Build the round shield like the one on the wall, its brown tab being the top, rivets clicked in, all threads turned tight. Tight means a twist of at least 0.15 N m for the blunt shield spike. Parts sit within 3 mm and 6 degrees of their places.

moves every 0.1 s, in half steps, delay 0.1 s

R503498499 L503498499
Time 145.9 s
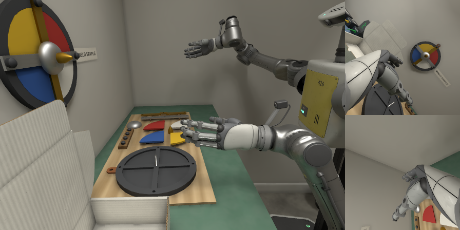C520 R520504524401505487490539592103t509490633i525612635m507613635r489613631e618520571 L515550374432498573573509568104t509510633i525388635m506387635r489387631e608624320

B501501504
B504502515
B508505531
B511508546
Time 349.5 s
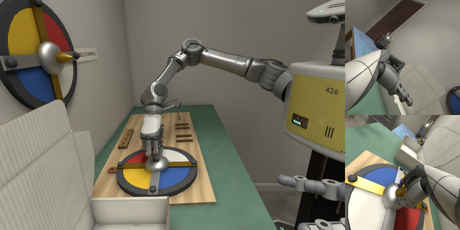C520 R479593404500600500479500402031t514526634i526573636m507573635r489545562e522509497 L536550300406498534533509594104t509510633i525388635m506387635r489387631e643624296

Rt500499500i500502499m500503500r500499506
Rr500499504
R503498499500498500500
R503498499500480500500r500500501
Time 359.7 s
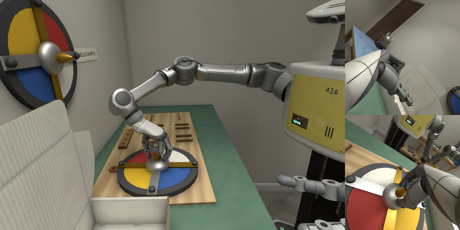C520 R479594404500600498598500483040t514522634i525579635m507579636r489544571e511527468 L536550300406498533533509594104t509510633i525388635m506387635r489387631e643624296

R502496501504384501500
R502496501504384501500e509470420
R501496503504386501500
R501496503504404501500
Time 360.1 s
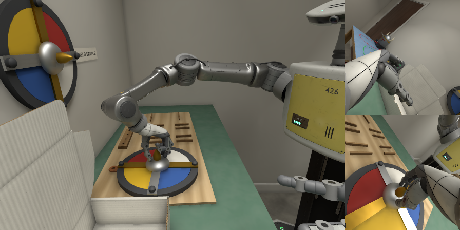C520 R480594404500600499580500560040t514522634i525579635m507579636r489544571e511523450 L536550300406498533533509594104t509510633i525388635m506387635r489387631e643624296

R501498503504426501500t500502500m500498500
R501498504501456503500t501505500i500497501m500495500
R501498504t501509500i500493501m500492500
Rt502510500i500490500m500490500
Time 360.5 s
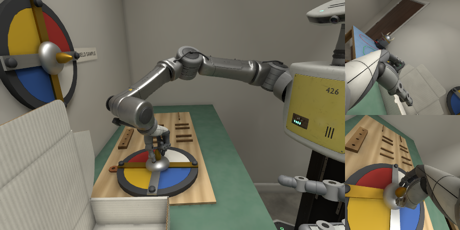C520 R480593404500600500545500589035t514526634i525578636m507576636r489544571e513517446 L536550300406498534533509594104t509510633i525388635m506387635r489387631e643624296

Rt502510500i500489500
Rt500499500m500494500
R501498503500500500500t500504498i500498499m499497498
R501500503t502516495i499493497m499492496r500500498
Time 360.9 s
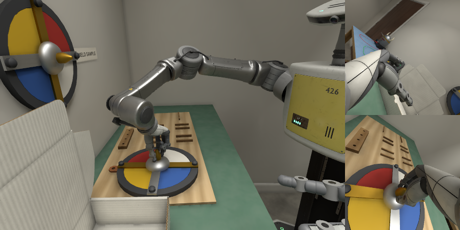C520 R480593404500600500545500589024t515529635i526569637m507570637r489544571e513516446 L536550300406498534533509594104t509510633i525388635m506387635r489387631e643624296

Rt503528491i498489496m499488495r500500497
Rt503530489i498487495m499486494r500500497
Rt503529489r500500497
Rt503529490i498486496r500500497
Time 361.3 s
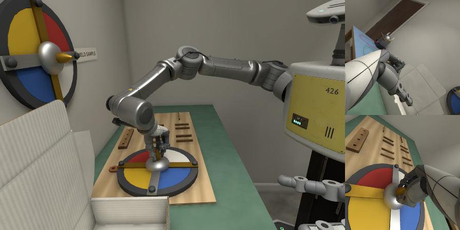C520 R479593404500600500545500589020t516532634i526569635m506569635r489544568e513516446 L536550300406498534533509594104t509510633i525388635m506387635r489387631e643624296

Rt503528490i498486496r500500497
Rt503528490r500501497
Rt503529489m500486494r500501497
Rt503529489r500501497
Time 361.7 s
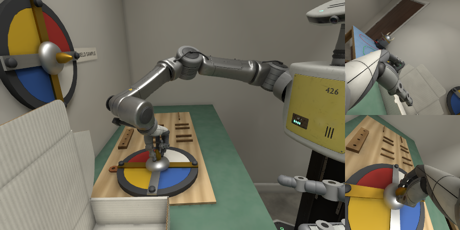C520 R479593404500600500545500589020t515532634i526569636m506569635r489544564e513516446 L536550300406498534533509594104t509510633i525388635m506387635r489387631e643624296

Rt503529489r500501497
Rt502529489
R502498505t502528489r500501498
Rt502528489r500501499
R502498505t502528489
